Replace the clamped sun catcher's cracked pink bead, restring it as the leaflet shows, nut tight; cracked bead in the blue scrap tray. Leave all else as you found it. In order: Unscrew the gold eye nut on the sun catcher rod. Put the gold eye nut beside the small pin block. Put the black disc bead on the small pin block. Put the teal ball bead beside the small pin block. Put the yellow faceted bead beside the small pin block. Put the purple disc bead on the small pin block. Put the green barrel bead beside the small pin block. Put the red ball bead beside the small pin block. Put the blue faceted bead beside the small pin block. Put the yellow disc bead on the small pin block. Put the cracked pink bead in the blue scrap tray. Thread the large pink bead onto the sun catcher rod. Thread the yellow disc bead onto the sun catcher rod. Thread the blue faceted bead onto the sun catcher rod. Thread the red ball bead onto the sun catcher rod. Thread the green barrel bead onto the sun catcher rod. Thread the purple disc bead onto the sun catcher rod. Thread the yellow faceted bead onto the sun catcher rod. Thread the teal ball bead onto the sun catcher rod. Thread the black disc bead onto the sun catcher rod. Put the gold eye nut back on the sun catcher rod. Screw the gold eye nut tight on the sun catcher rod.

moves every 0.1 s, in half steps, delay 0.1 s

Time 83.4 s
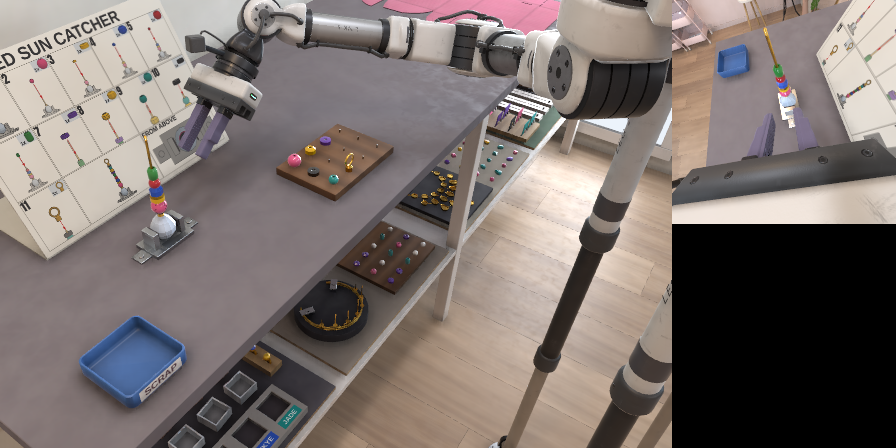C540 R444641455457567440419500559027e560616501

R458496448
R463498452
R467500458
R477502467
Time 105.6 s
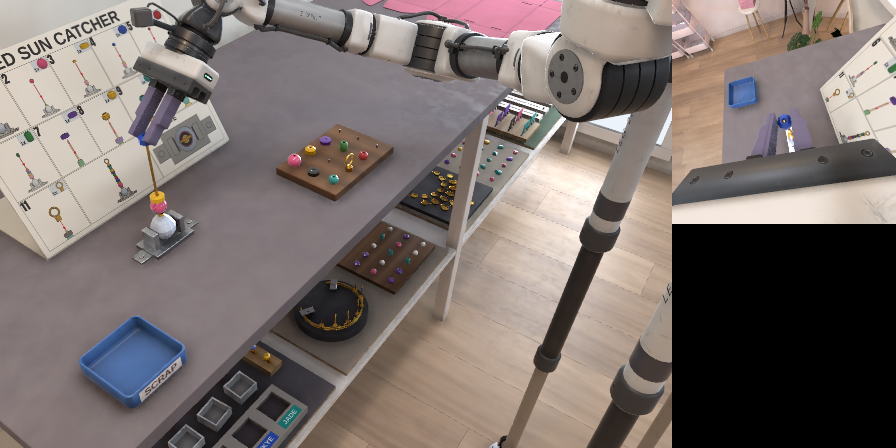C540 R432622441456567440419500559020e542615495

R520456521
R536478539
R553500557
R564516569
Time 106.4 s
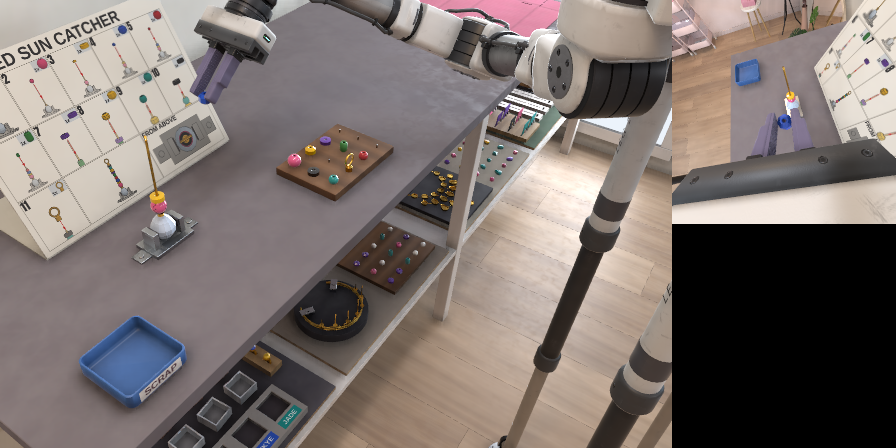C540 R453620463456567440419500559020e560616501

R567540572
R566540574
R566540574
R567540572
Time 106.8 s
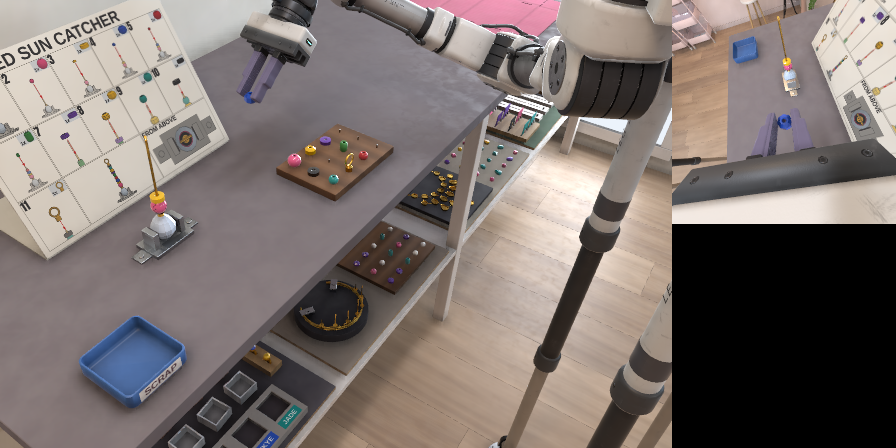C540 R468629480456567440419500559020e575622500

R567540572
R567540572
R567540572
R567540572
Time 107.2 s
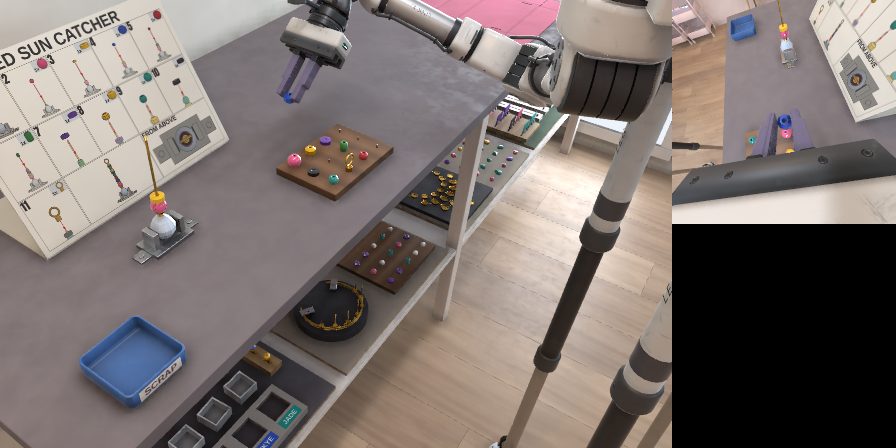C540 R483638496456567440419500559020e587626497

R567542572
R563544571
R556548562
R547554551
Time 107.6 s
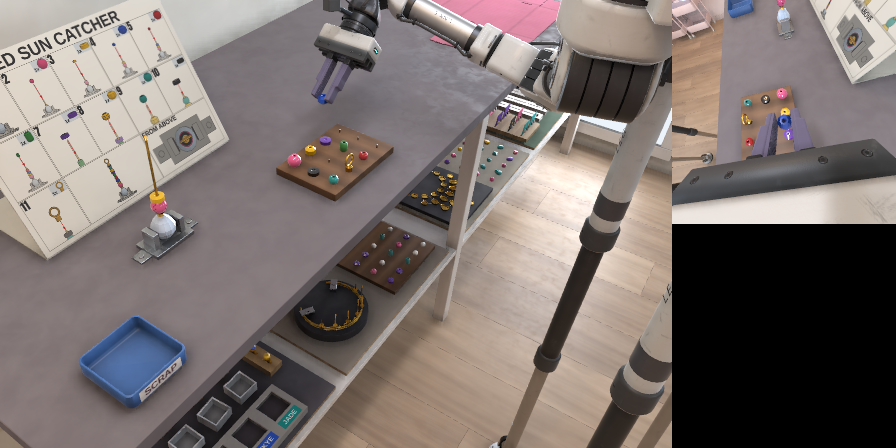C540 R497647511456567440419500559020e594627496

R531556533
R520552521
R511538512
R504524506
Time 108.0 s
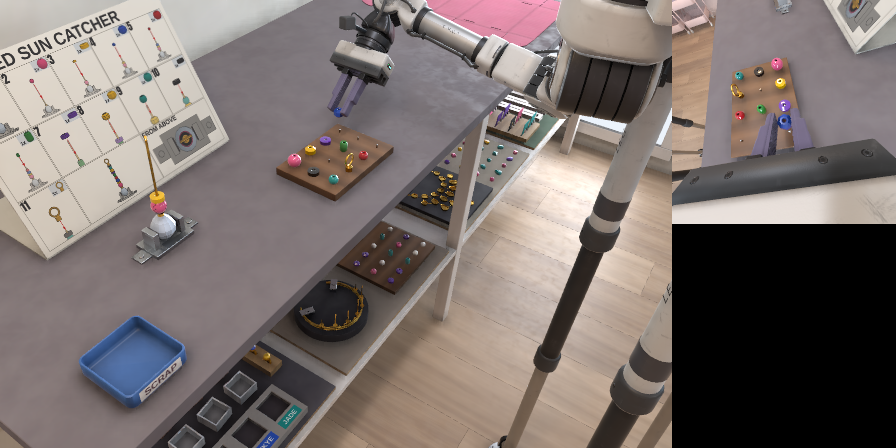C540 R503658518457567440419500559020e596629494

R501512503
R500504500
hold
hold
hold
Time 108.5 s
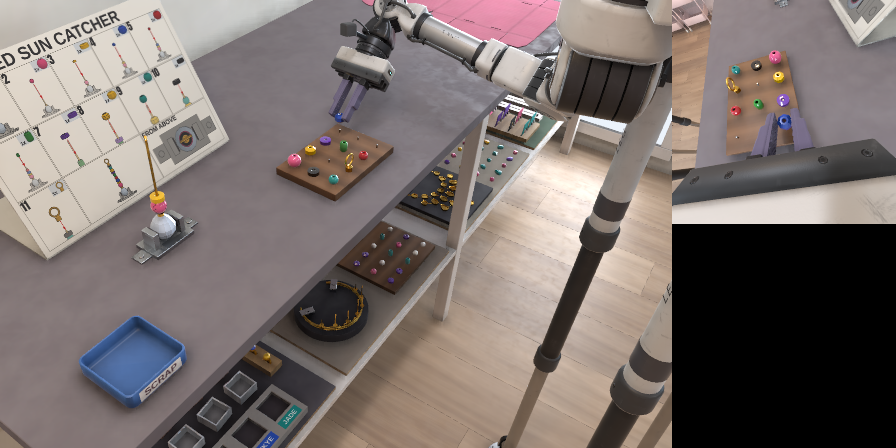C540 R503661519457567440419500559020e596630493

R500502500
R500506500
R500510500
R500510500
R498510499
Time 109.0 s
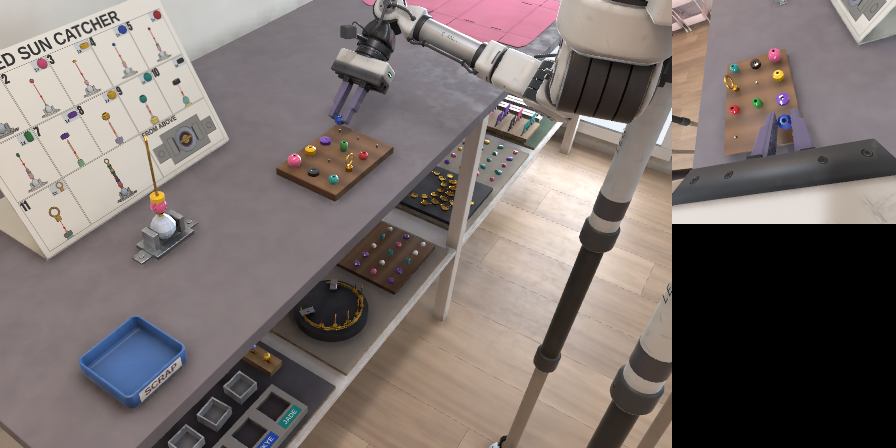C540 R503662519457567440419500559020e596630493

R500510500
R500510500
R500510500
R500510500
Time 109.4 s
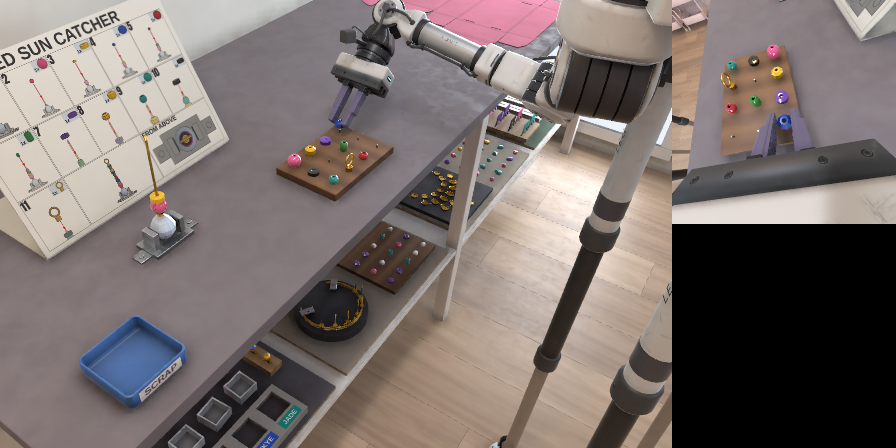C540 R503664519457567440419500559020e596631493

R500510500
R500510500
R500510500
R500508500
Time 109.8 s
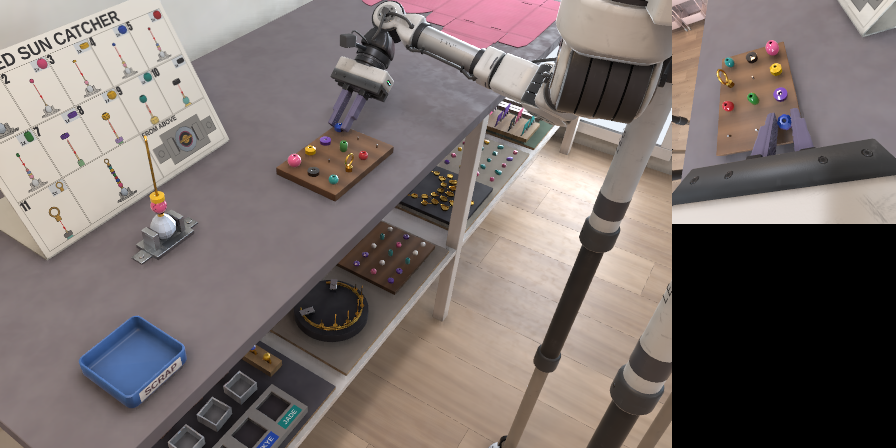C540 R503667519457567440419500559020e595632492

hold
hold
R500502500500500500513
hold
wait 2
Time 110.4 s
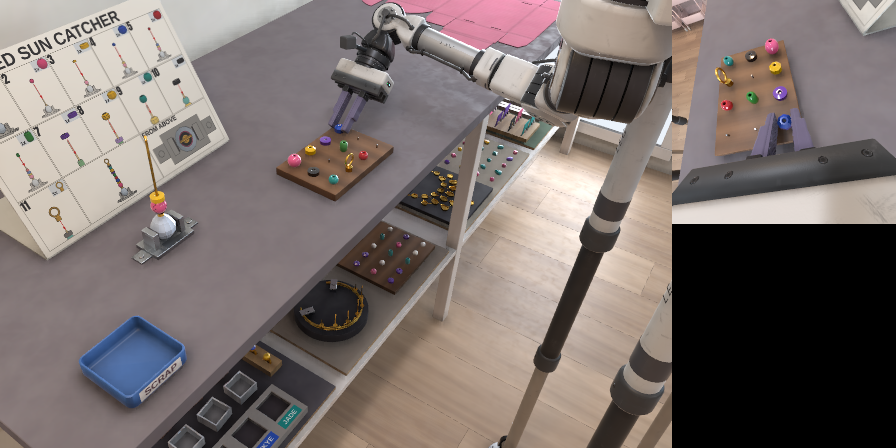C540 R503667519457567440419500559022e595632492

hold
hold
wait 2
R500486500
R499468497
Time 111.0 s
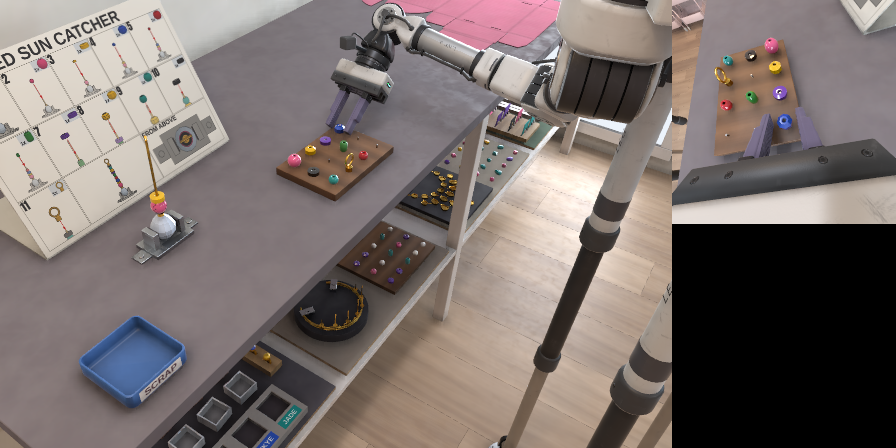C540 R503667519457567440419500559033e595632492

R490452491e498494506
R479444481
R460454460
R445470444
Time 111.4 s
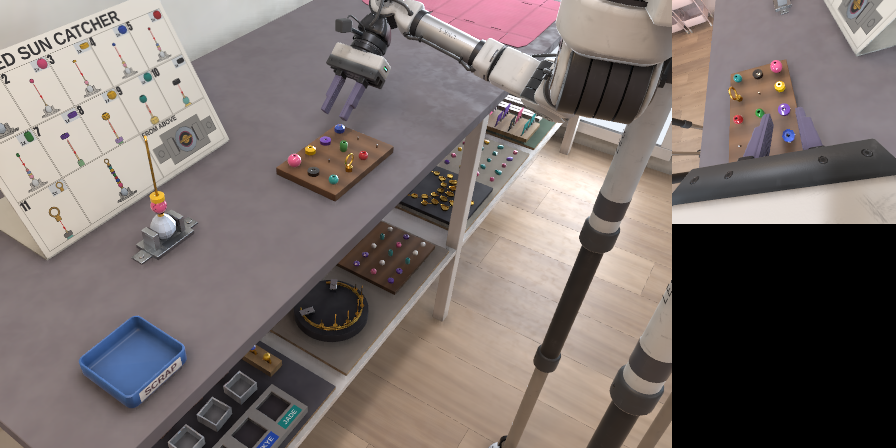C540 R500657515457567440419500559033e595631493

R432484432
R425492425
R424494423
R426494423
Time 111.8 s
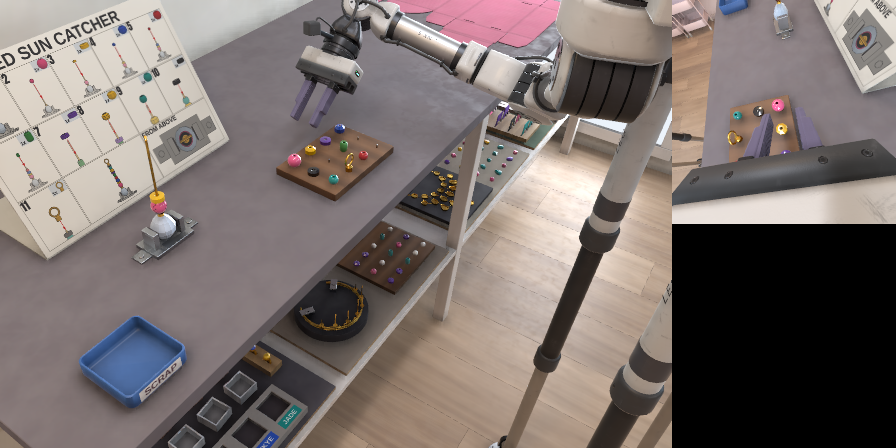C540 R485653500457567440419500559033e590632493

R426494423
R424494423
R424494423
R426494423
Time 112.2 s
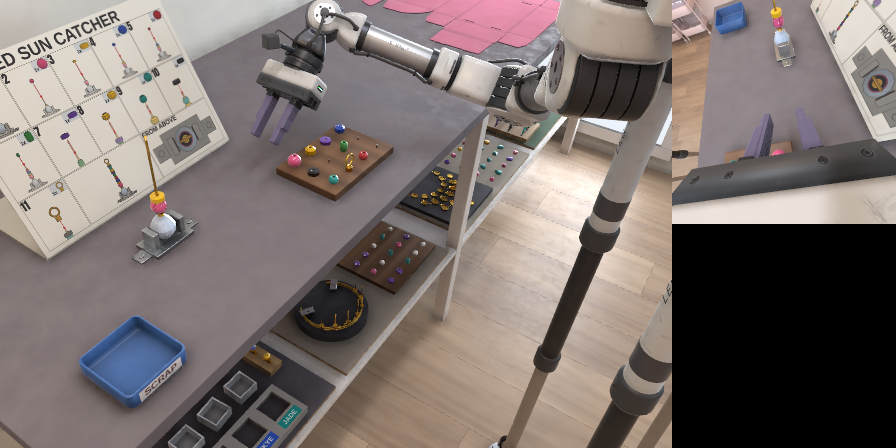C540 R468652483457567440419501559033e580634493

R426494423
R425494425
R432494430
R441496437
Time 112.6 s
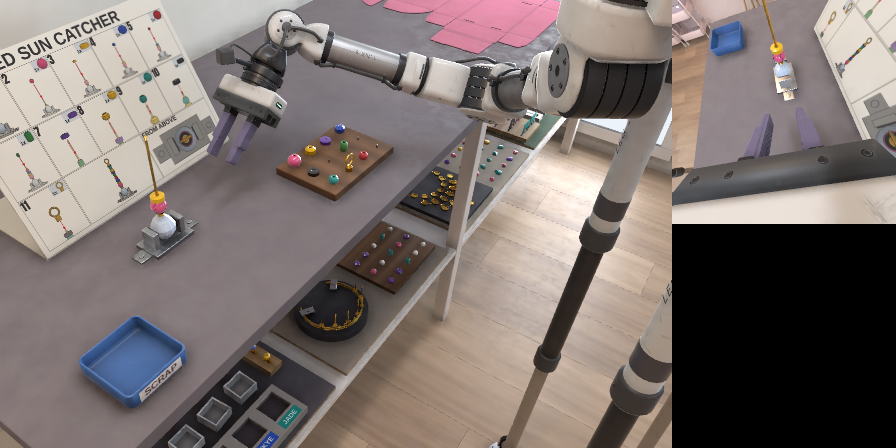C540 R452651466457567440419501558033e567633493

R450498442
R455498445
R458498448
R460500447
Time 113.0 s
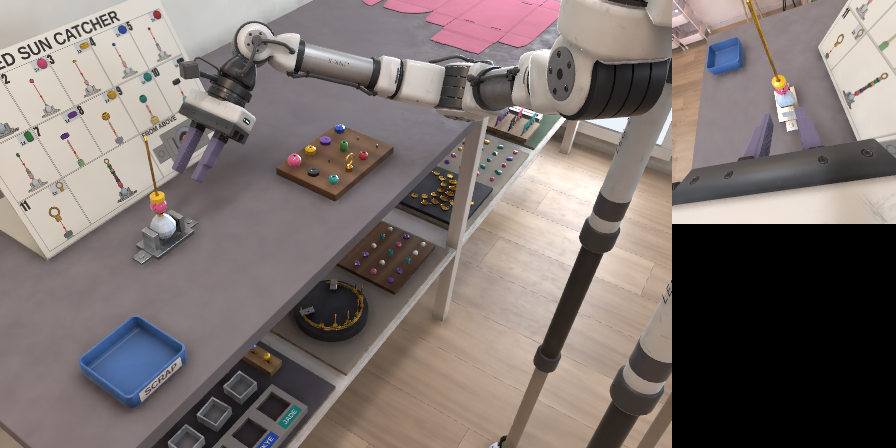C540 R441650453457567440419500559033e556631492

R464500450
R466500455
R475500467
R486500479
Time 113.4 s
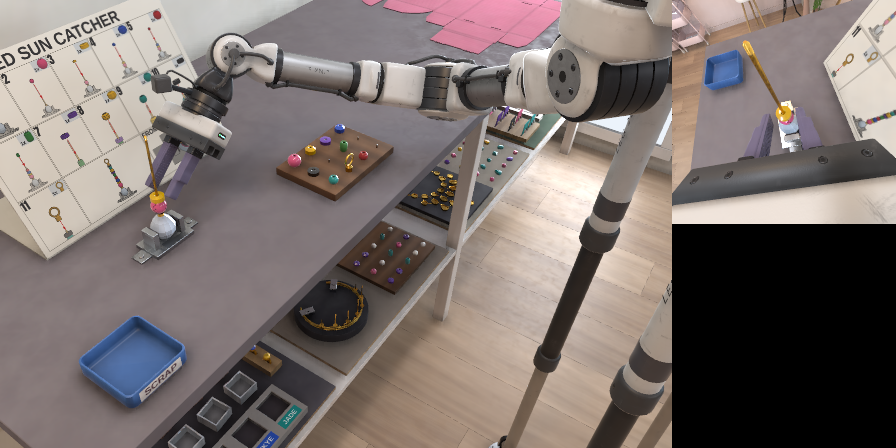C540 R434650442457567440419500559033e548630490

R494500492
R499500497
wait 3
R500500500500500500467
hold
hold
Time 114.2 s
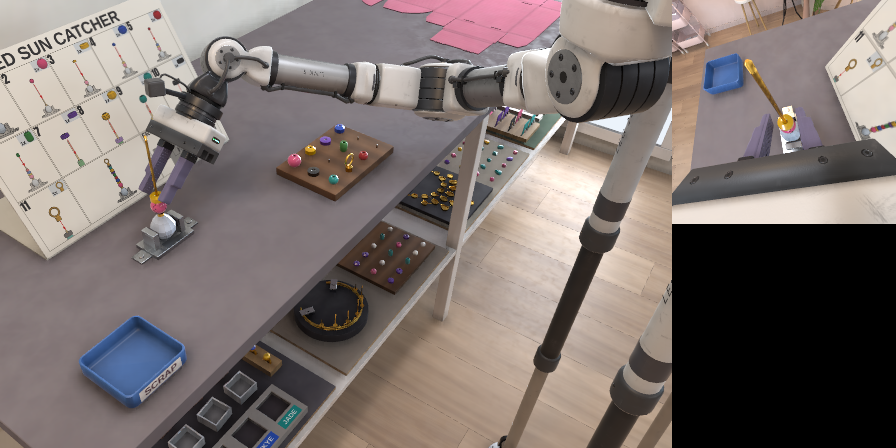C540 R433650441456567440419500559033e546630489

hold
hold
hold
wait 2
R500484500
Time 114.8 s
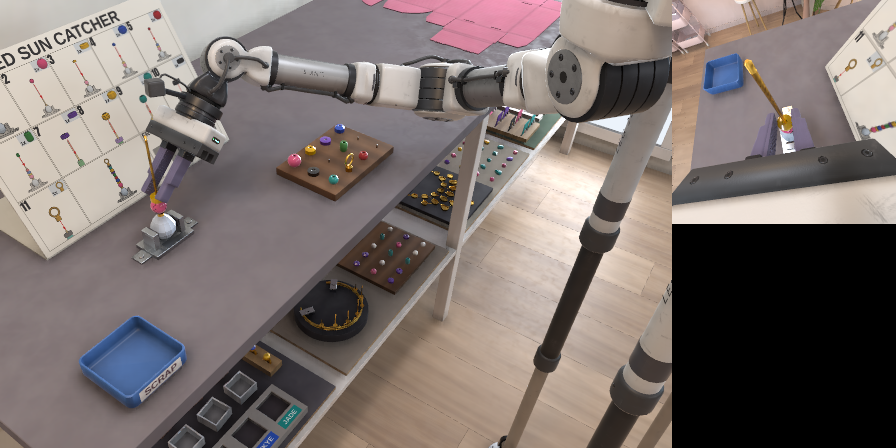C540 R432650441456567440419500559021e546630489

R500466500
R500438500
R498414499e481464513
R498400499
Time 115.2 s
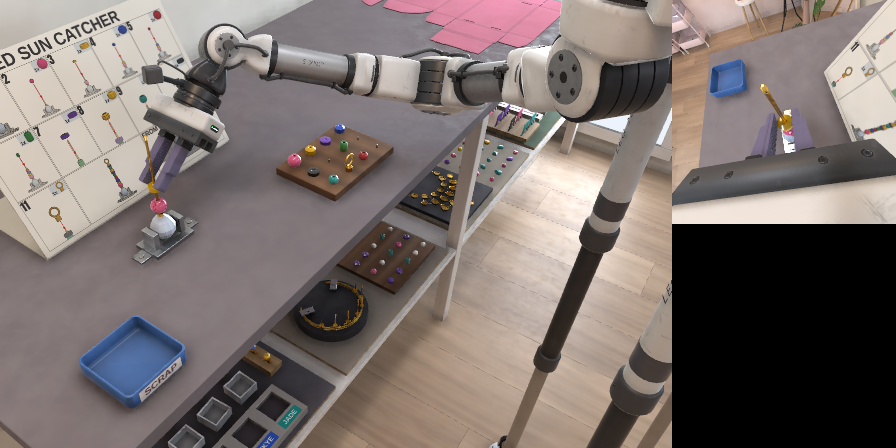C540 R432643441456567440419500559021e545627491

R501398498
R502406501
R507422504
R520448517
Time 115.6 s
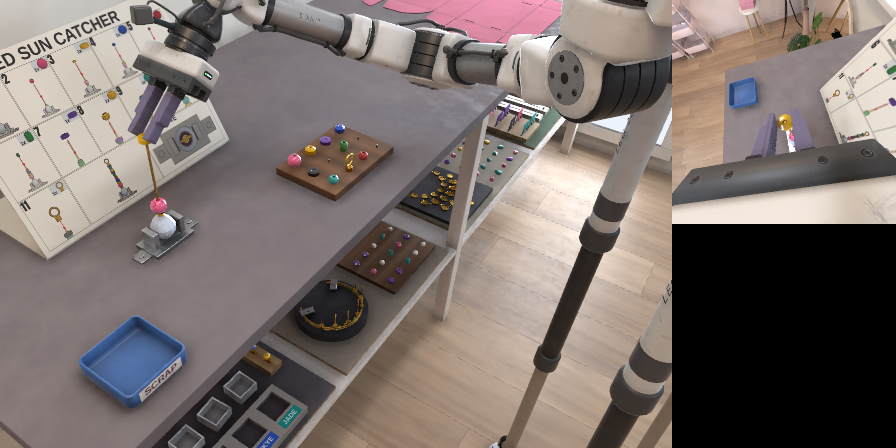C540 R433621441456567440419500559021e541616494

R536472533
R555498550
R570514563
R576526569
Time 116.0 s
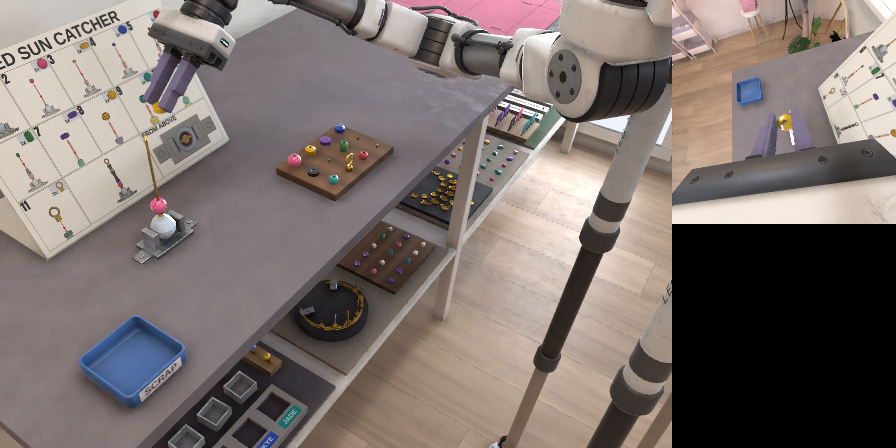C540 R440614447456567440419500559021e547614497

R576532569
R577538567
R577542567
R577542567
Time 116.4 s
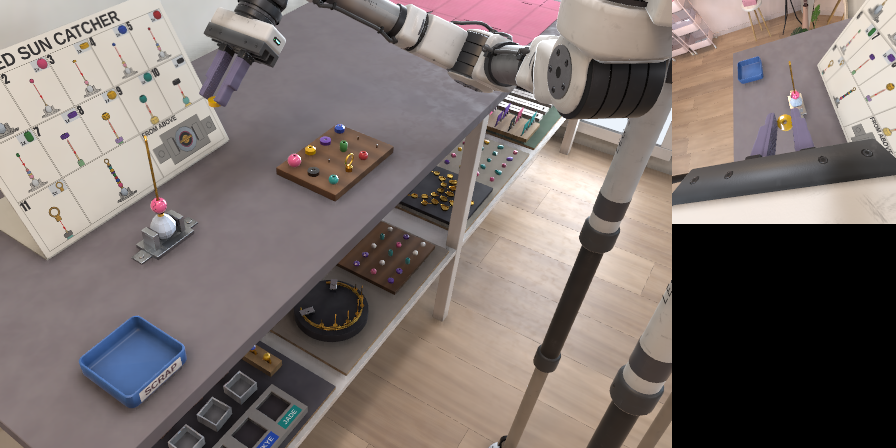C540 R457621463456567440419500559021e565622499

R577540567
R575540566
R575542566
R575542568
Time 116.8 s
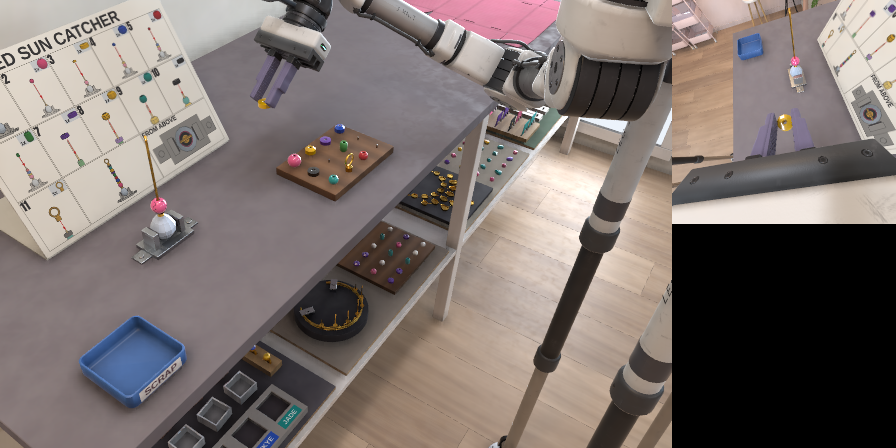C540 R474630477456567440419500559021e581628497

R576540569
R577540567
R575540566
R575540566
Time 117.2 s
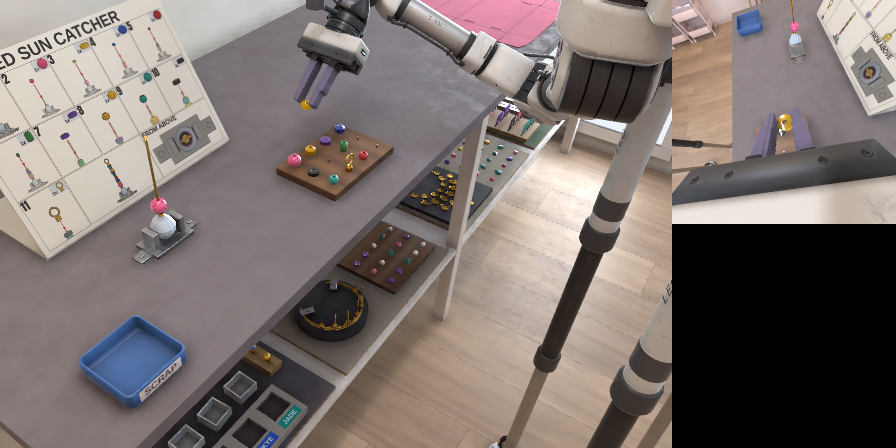C540 R490639493456567440419500559021e593632493

R573542566
R565548559
R554554549e530494493
R538556533e525494495
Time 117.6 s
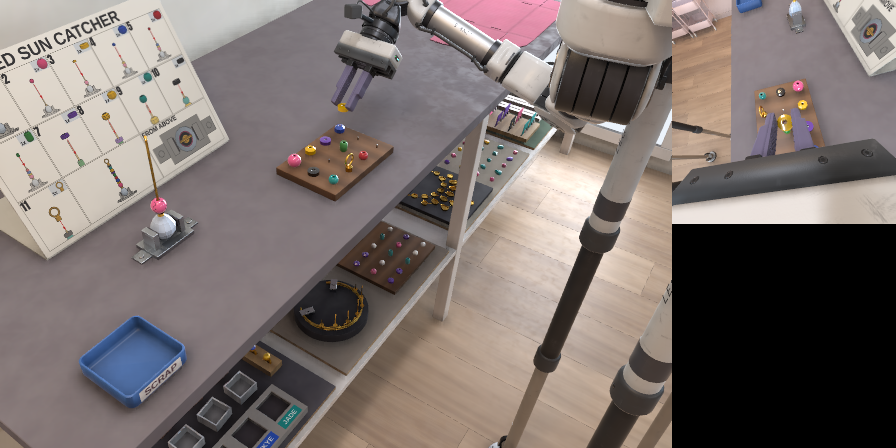C540 R506648507456567440419500559021e601634489

R525554521
R511540510
R505524504
R501512503
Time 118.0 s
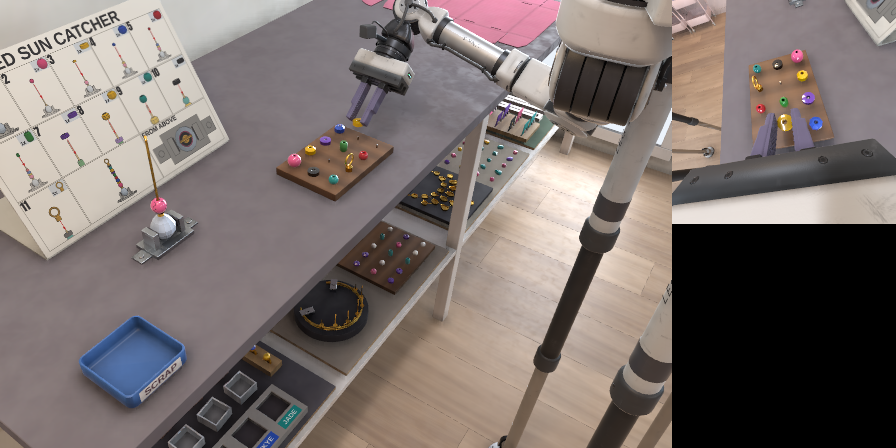C540 R512659512456567440419500559021e605634488

hold
hold
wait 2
R500502500
R500508500
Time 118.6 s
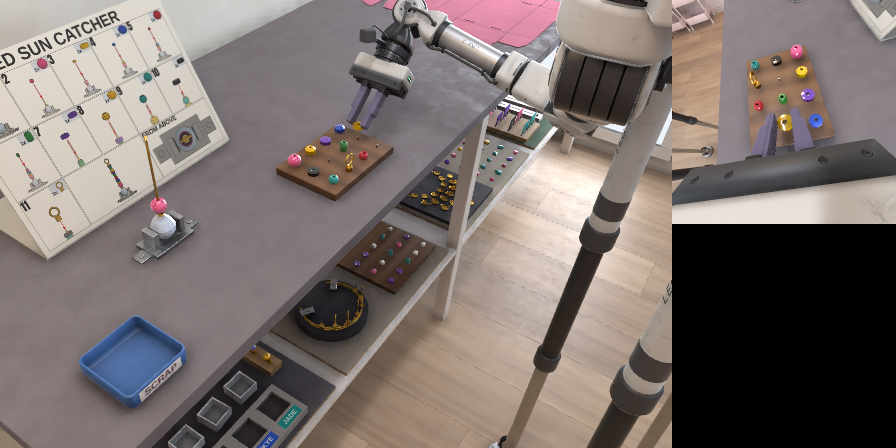C540 R512661512457567440419500559021e605635488

R500510500
R500510500
R500510500
R500510500
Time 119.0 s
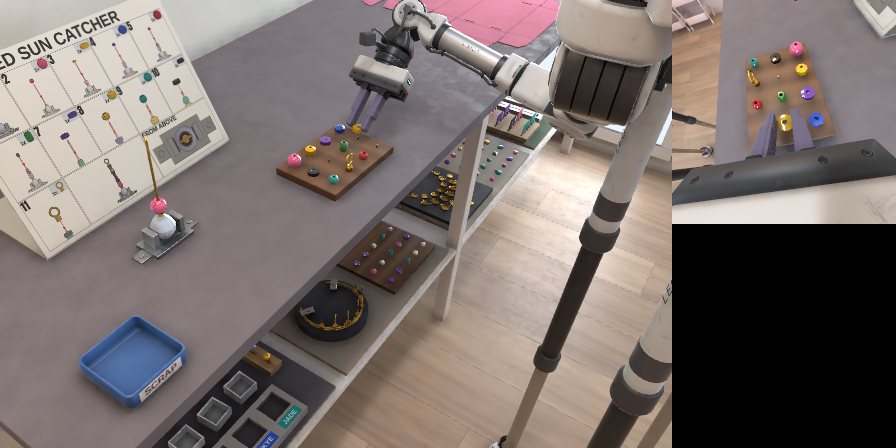C540 R512663512457567440419500559021e604635487

R500510500
R500510500
R500512500
R500512500
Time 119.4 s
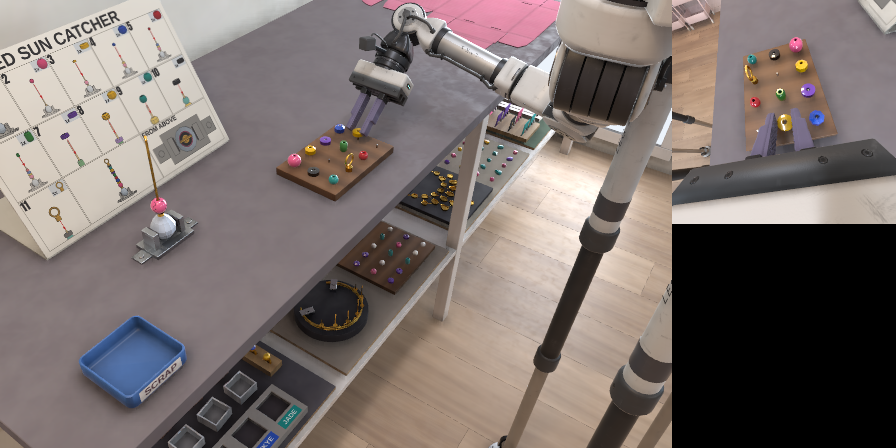C540 R512665512457567440419500559021e604636487

R500510500
R500510500
R500508500
hold
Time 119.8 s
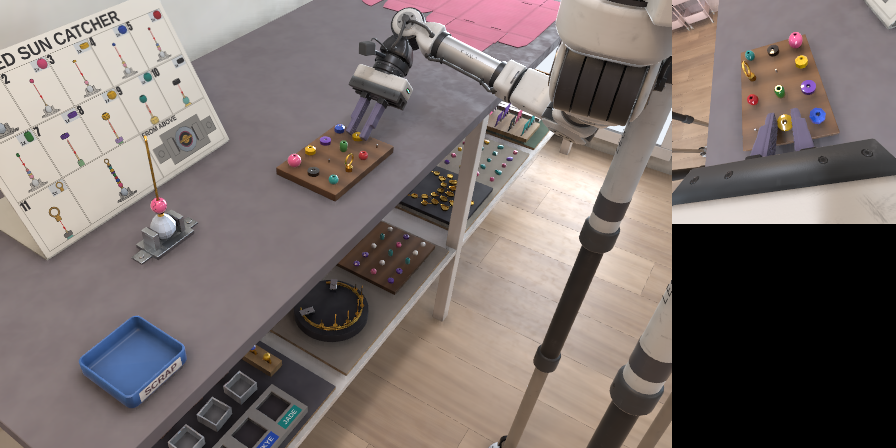C540 R512667512457567440419500559021e604637486

hold
R500502500500500500513
hold
hold
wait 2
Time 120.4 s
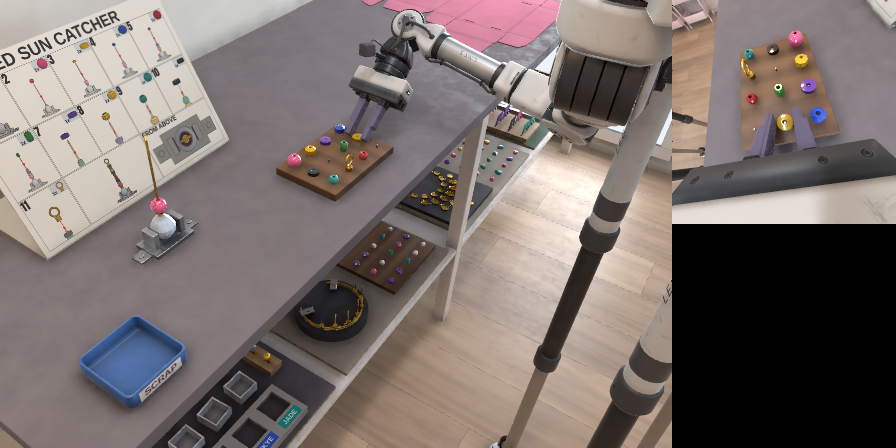C540 R512668512456567440419500559032e604637486

hold
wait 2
R500484500
R498468499
R490452492
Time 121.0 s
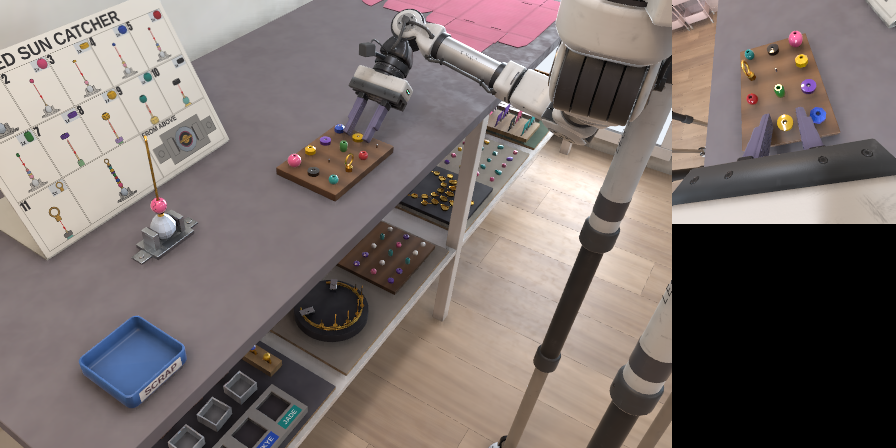C540 R512667512457567440419500559034e604637486

R476446482
R455458464
R436476450
R423490439
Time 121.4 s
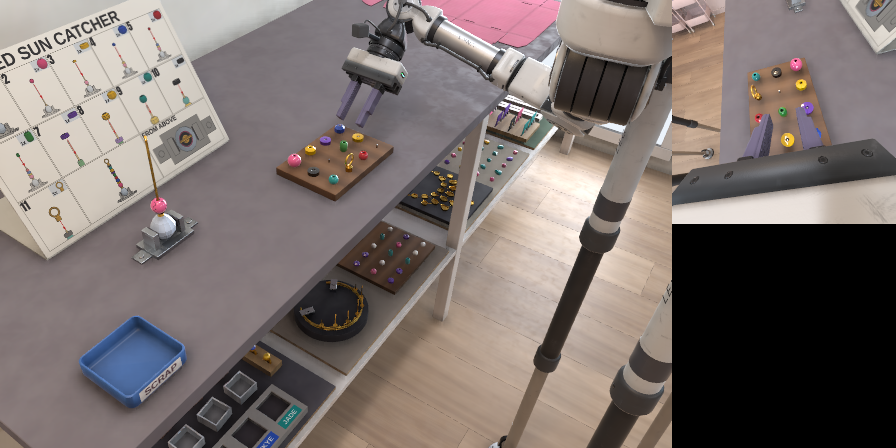C540 R507657508457567440419500559034e603634489

R417498433
R413500432
R413500432500500500503
R415502432
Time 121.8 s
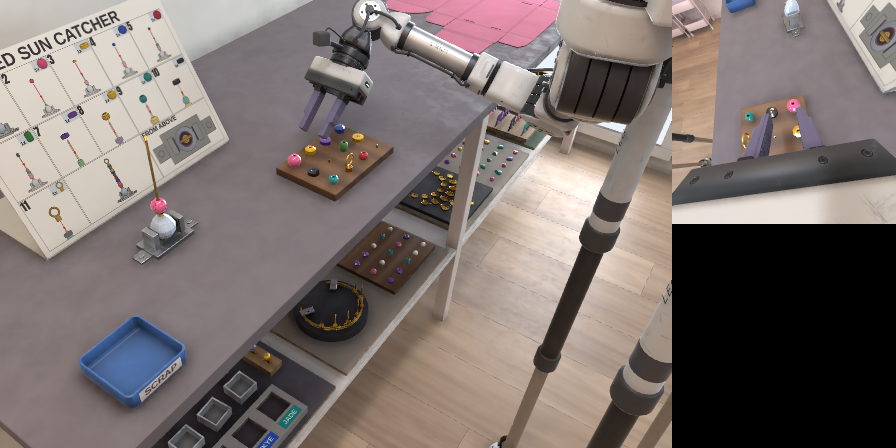C540 R489655494457567440419501559034e594636490

R415500432
R414500434
R415500432
R414500434
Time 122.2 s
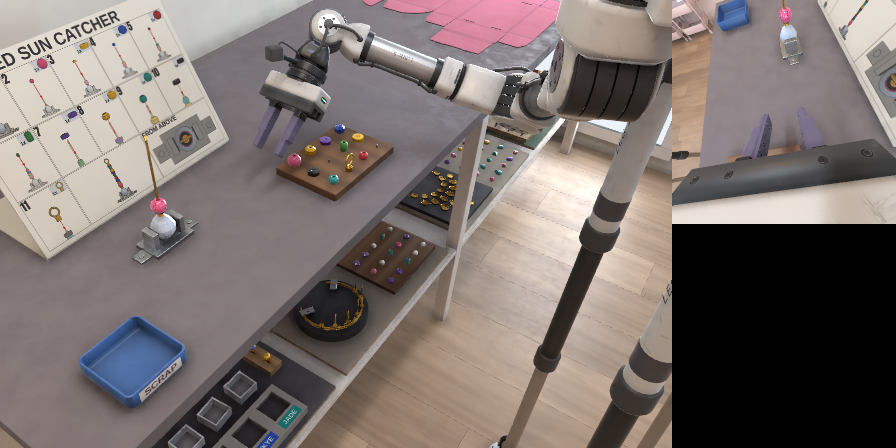C540 R470655479457567440419501558037e581636492

R416500435
R424500437
R431500440
R443500444
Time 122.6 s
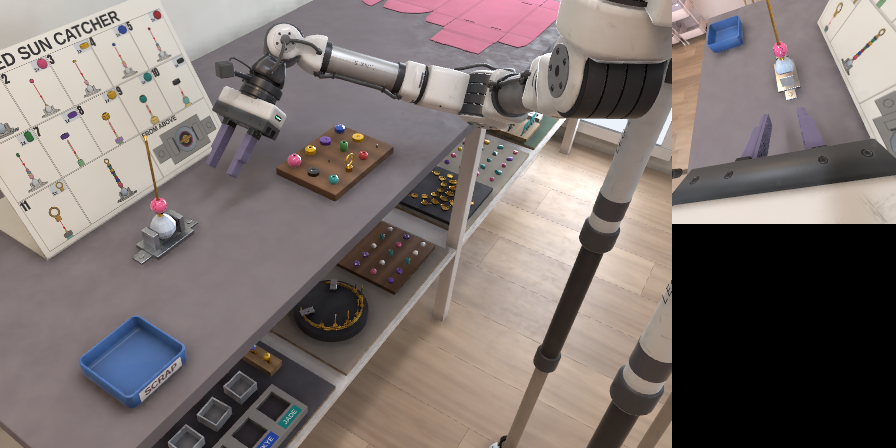C540 R452655464457567440419501558037e566635492

R452502449
R455500450
R458500448
R462500450
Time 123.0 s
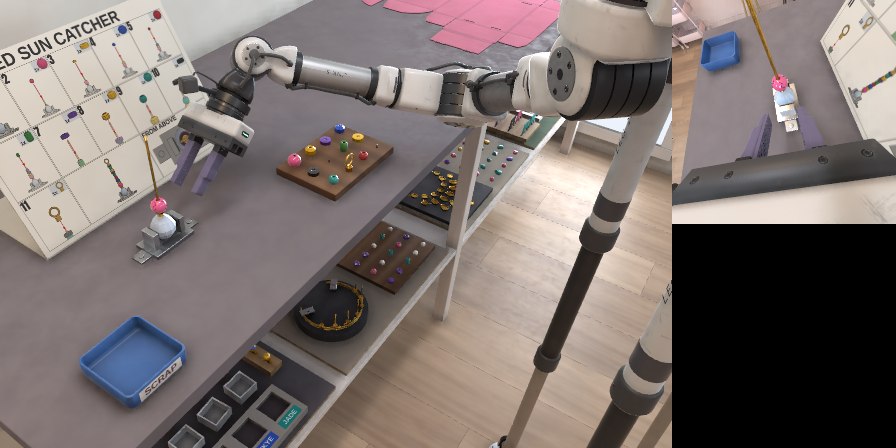C540 R441656452457567440419501558037e555633490

R465500453e465502484
R476500465
R486500479
R492500491
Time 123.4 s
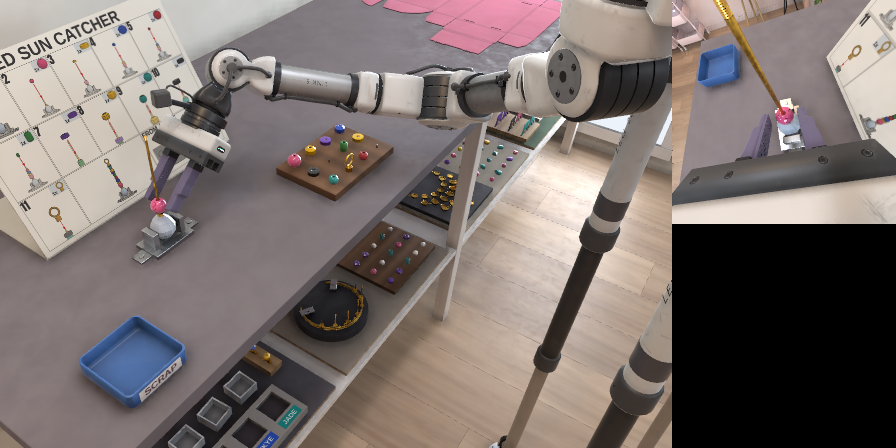C540 R433656442457567440419501558037e547633487

hold
hold
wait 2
R499500502
R499500502500500500463
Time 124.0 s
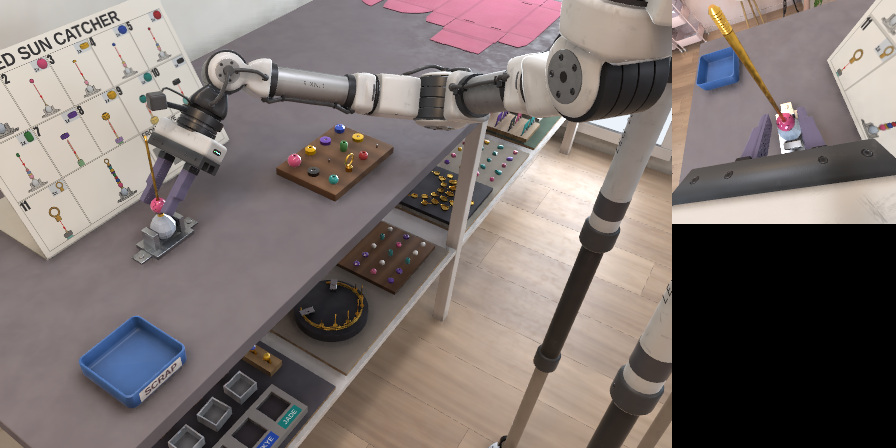C540 R432656440457567440419500559037e546633487

R499498502
hold
hold
hold
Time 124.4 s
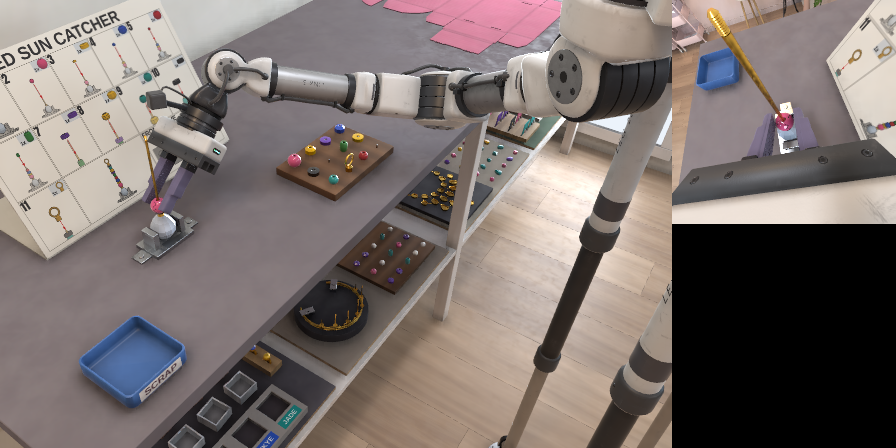C540 R432655441457567440419500559024e546633487

hold
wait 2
R500486500
R500468500
R500440500
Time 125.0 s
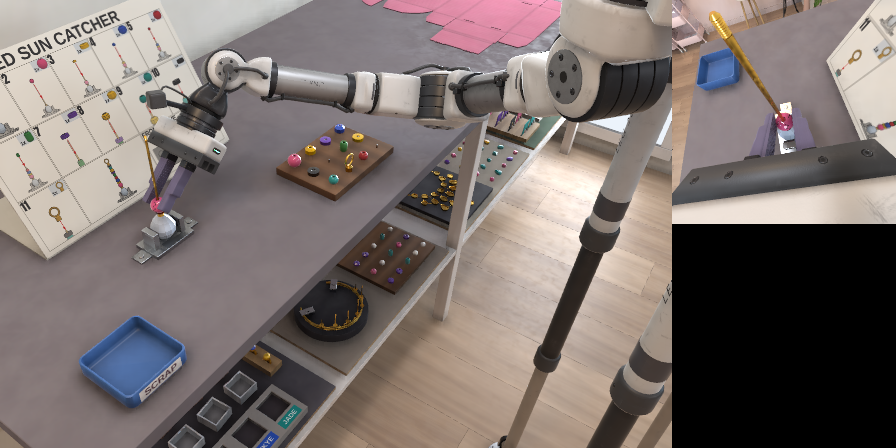C540 R432654441457567440419500559023e546633487

R501418498
R501402498
R498396499
R498396499
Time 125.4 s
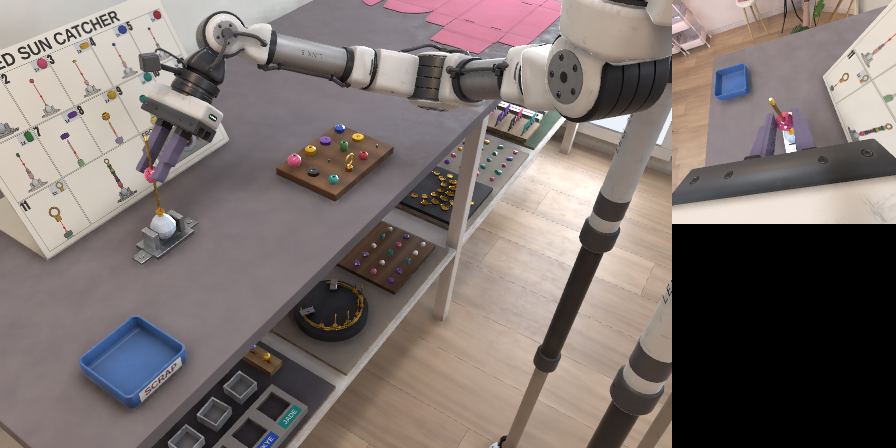C540 R432638441457567440419500559023e544625491

R499404496
R500424487
R500446475
R501472452
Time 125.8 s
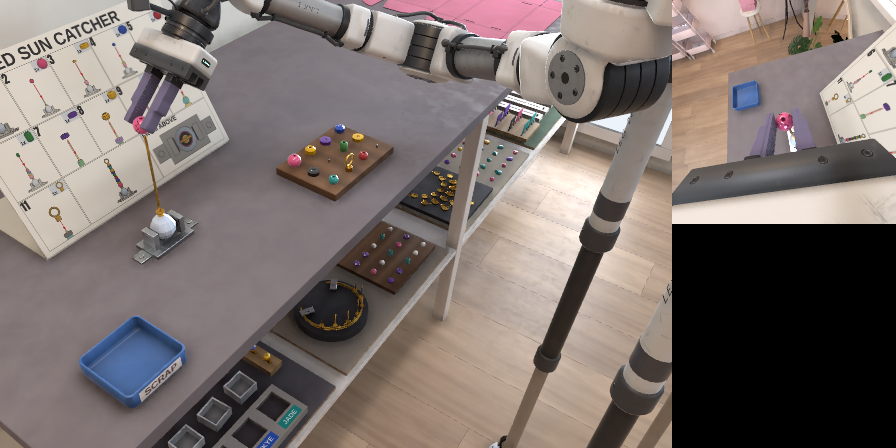C540 R432617439457567440419500559023e539614494

R504496430
R503518413
R504532404e478524478
R504544404e479532474
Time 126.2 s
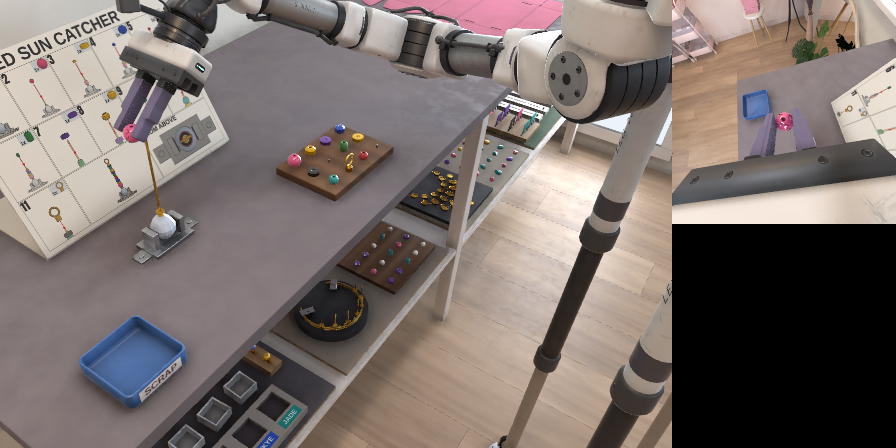C540 R433615425457567440419500559023e535613492

R503552406
R504556409
R506558411
R506560411
